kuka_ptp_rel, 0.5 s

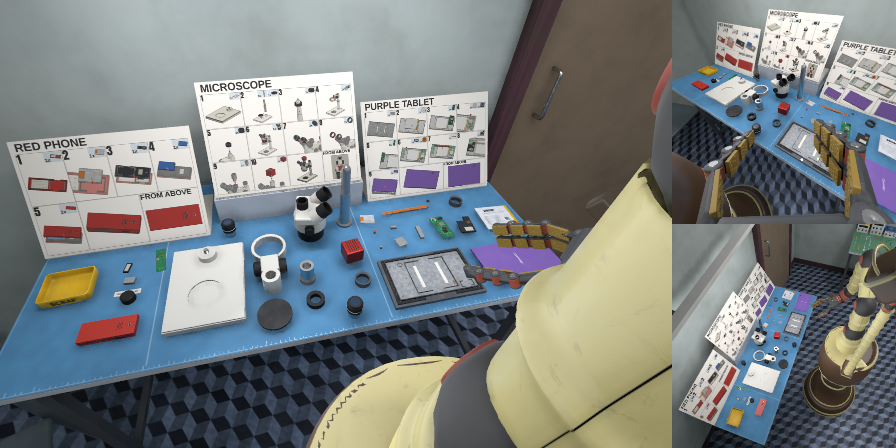R joints 69 3 32 130 65 61 12, 328 -161 277, 65 50 -57, 63 -77 5, 94. Torso joints 312. Base. Camera -13 137 695, 72 -9 -69, -11 -99 1

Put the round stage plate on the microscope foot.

PTP_REL {A1 -29.01, A2 -3.51, A3 -3.89, A4 1.45, A5 -9.70, A6 -12.05, A7 11.08}
GRIP(94.0)
